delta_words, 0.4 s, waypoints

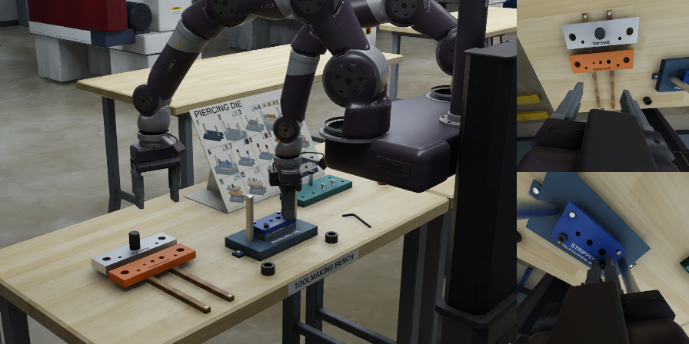R 72 667 1603, 2 100 1, -11 0 99, 12. L -220 551 1406, -1 100 0, 87 1 50, 70. Base. Camera 736, 0 33 94, 100 0 0

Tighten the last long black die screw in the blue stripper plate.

R right 2 down 1 cw 55 tipleft 1 close 11 L right 1 up 1 away 1 tipaway 0
